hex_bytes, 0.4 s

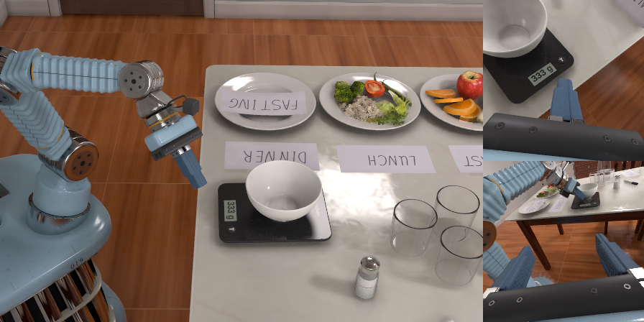R -508 748 902, 92 25 30, 30 4 -95, 94. L -70 829 940, 49 72 -49, -71 0 -71, 0. Camera 922, 1 64 77, 100 -2 0

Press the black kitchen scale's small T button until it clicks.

8008008008008008000009977C0A97800800800FFF
